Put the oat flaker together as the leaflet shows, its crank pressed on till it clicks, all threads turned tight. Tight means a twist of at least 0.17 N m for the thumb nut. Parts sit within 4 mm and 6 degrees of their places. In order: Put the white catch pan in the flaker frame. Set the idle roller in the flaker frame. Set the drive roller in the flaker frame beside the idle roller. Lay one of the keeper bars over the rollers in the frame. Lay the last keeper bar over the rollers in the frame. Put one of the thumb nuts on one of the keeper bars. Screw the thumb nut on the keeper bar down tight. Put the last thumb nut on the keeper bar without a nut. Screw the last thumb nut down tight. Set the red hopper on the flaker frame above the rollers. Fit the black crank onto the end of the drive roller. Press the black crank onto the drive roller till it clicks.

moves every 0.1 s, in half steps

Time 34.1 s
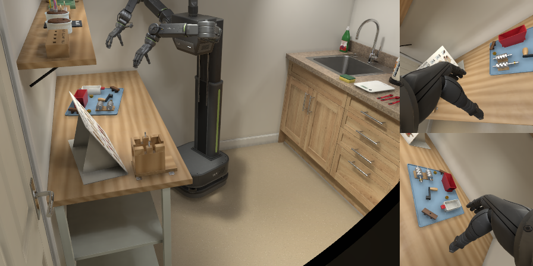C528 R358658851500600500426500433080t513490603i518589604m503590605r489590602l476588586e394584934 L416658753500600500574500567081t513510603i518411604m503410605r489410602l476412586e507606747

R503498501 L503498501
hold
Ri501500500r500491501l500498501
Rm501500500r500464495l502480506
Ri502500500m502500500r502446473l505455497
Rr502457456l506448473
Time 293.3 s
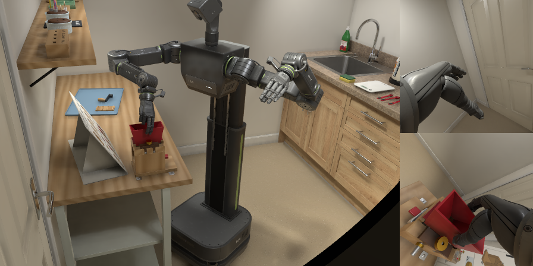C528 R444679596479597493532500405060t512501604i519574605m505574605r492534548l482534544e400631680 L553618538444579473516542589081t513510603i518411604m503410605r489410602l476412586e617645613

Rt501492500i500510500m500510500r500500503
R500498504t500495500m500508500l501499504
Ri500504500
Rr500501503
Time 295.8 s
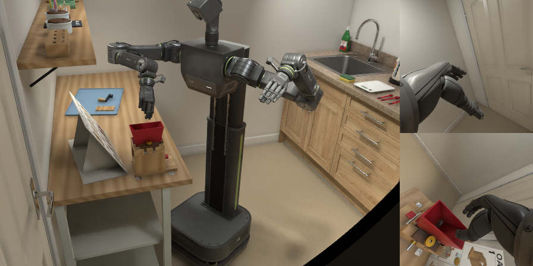C528 R444662597478597494531501405039t513514604i519565606m505565605r492534556l482533550e399622683 L552618538444579474517542589081t513510603i518411604m503410605r489410602l476412586e615645614

B488464477
B484454471
B481446466
B479441462
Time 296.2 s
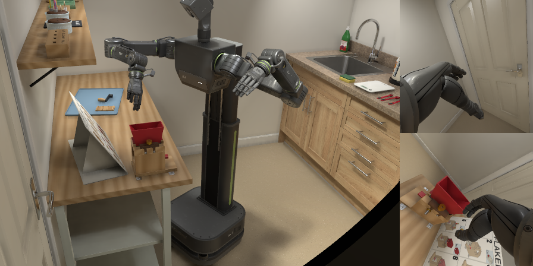C528 R426662621478597495523500403039t513513604i519565606m505566605r492534556l482533550e389622710 L529617554442579478524542587081t513510603i518411604m503410605r489410602l476412586e599645623

B478438460
B477439460
B478442462
B481447465
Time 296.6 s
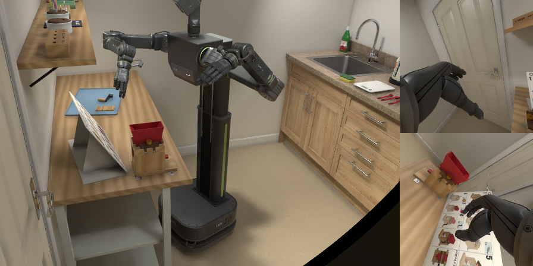C528 R406662656478597497512500401039t513513604i519565606m505566605r492534556l482533550e379622747 L500617578440579485534542584081t513510603i518411604m503410605r489410602l476412586e578645638

B484455470
B488465477
B492476485
B497488492
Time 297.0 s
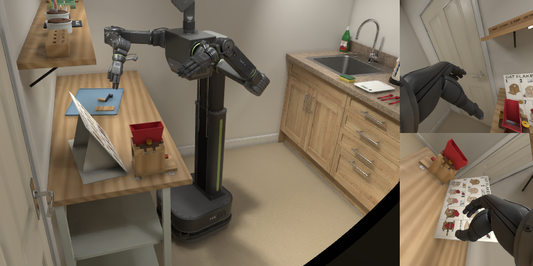C528 R395662680478598499505500400039t513513604i519565606m505566605r492534556l482533550e374622771 L483617595439579489540542581081t513510603i518411604m503410605r489410602l476412586e565645649

B499492495
B500486491
B499472484
B498459476
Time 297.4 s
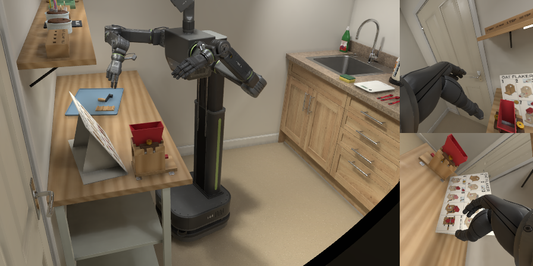C528 R391662684477597501502501400039t513513604i519565606m505566605r492534556l482533550e372622780 L477619597439578491542542581081t513510603i518411604m503410605r489410602l476412586e559645652

B497448469
B496441464
B496436461
B496434460
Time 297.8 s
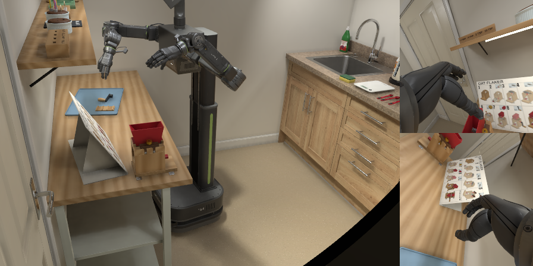C528 R372662719478598502492500400039t513513604i519565606m505566605r492534556l482533550e363622814 L448617624438579497550542576081t513510603i518411604m503410605r489410602l476412586e537645667

B496435461
B496439463
B496445467
B497454472
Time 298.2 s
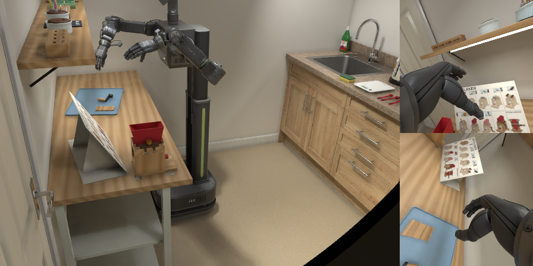C528 R356662754478597504482500402039t513513604i519565606m505566605r492534556l482533550e358622849 L422617651438579503558542570081t513510603i518411604m503410605r489410602l476412586e515645685

B498465479
B499477486
hold
hold
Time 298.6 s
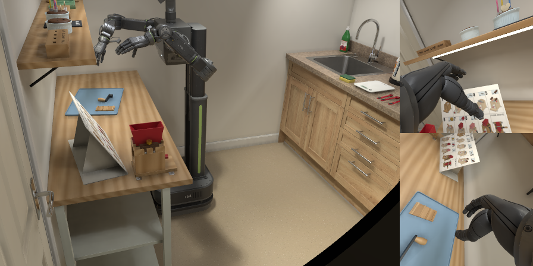C528 R351662770478598505477500403039t513513604i519565606m505566605r492534556l482533550e357622864 L412617665439579506561542567081t513510603i518411604m503410605r489410602l476412586e506645694

hold
R501504502499498498500 B500499500
R494512513497498495500
R484536524494494490500
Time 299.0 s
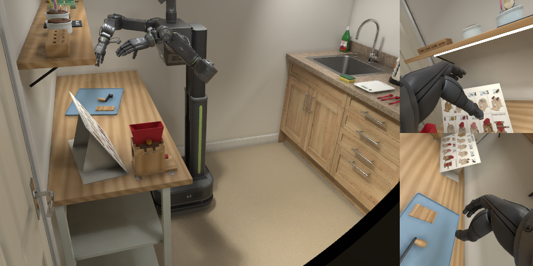C528 R351663769479598505478500402039t513513604i519565606m505566605r492534556l482533550e357623865 L413618662438579506561542568081t513510603i518411604m503410605r489410602l476412586e506645694

R475564527490492483500
R465596526486488473500
R457618529483486461500
R453622534482484452500
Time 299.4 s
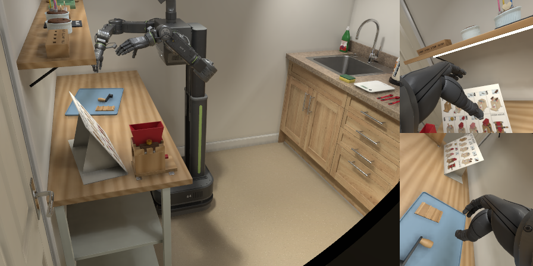C528 R347676773492600498483497401039t513513604i519565606m505566605r492534556l482533550e358633871 L413618663438579506561542567081t513510603i518411604m503410605r489410602l476412586e506645694

R452614537480484444500
R457604536480486437500
R463602532479484431500
R472610527479482431500
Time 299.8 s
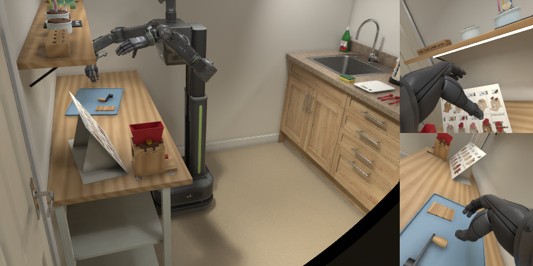C528 R341693778525596489490491401039t513513604i519565606m505566605r492534556l482533550e361648873 L413617664439579506561542567081t513510603i518411604m503410605r489410602l476412586e506645694

R480618524480482437500
R488616522484484451500
R493602519488488465500
R501578513492492479500
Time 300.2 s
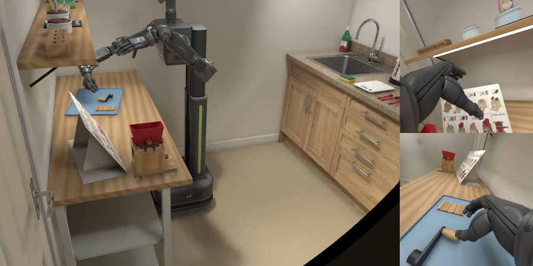C528 R338711780555582484495484401039t513513604i519565606m505566605r492534556l482533550e364662861 L413618663439579506561542567081t513510603i518411604m503410605r489410602l476412586e506645694

R505552509
R507530503
R504512502
hold
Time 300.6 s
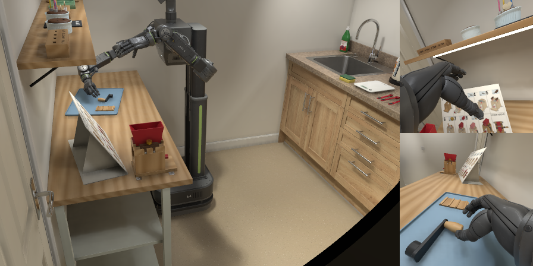C528 R339718781559579483496482402039t513513604i519565606m505566605r492534556l482533550e366666856 L413618663438579506561542567081t513510603i518411604m503410605r489410602l476412586e506645694

hold
hold
R507508503
R514516503e502504503
R521526504e506510506
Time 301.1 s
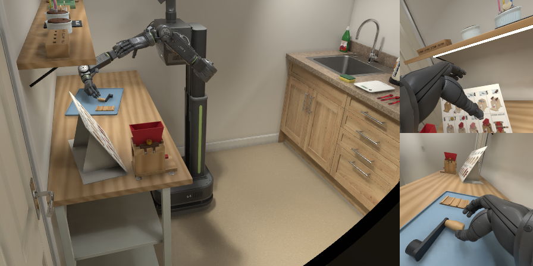C528 R340719781558580484496483402039t513513604i519565606m505566605r492534556l482533550e366666857 L413618663439579506561542567081t513510603i518411604m503410605r489410602l476412586e506645694

R524530501t500503500i500497500m500497500e508512505
R524530501t500505500i500494500m500495500e509514504
R522524498t500505500m500495500
R516516499498500501500t500504500i500494500m500495500
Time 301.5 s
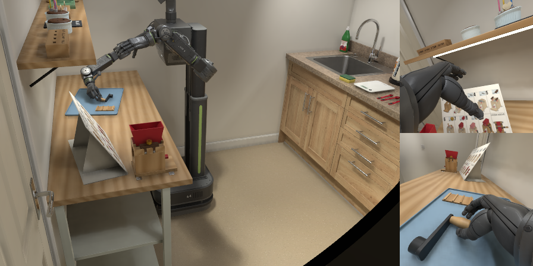C528 R344724781558580484496483402030t513518604i519560606m505561605r492534556l482533550e367668858 L413618663439579506561542567081t513510603i518411604m503410605r489410602l476412586e506645694

Rt500504500i500494500m500495500
Rt500504500i500494500m500495500
Rt500504500i500494500m500495500
Rt500504500i500494500m500495500
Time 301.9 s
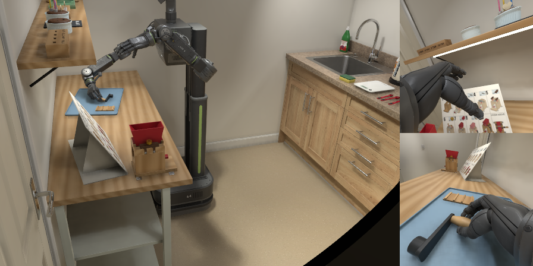C528 R344725781558580483496482402021t513521605i520554606m505555605r492534556l482533550e368669858 L413618663438579506561542567081t513510603i518411604m503410605r489410602l476412586e506645694

Rt500499500i500499499m500495500
Rt500505499i500495499m500498499
Rt501515496i499492497m500495497r500500498l501500499
Rt502524492i498488496m500492496l501500498
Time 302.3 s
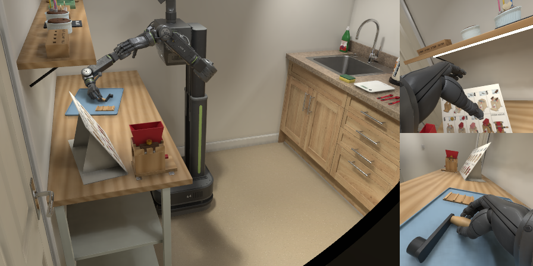C528 R344725781558580483496482402019t513522604i520553606m505553605r492534555l482533549e368669858 L413618663439579506561542567081t513510603i518411604m503410605r489410602l476412586e506645694

Rt502525491i498487495m500490495r500500497
Rl500500498
R501498502i498486495r500500498l500500498
R501492502r500500498
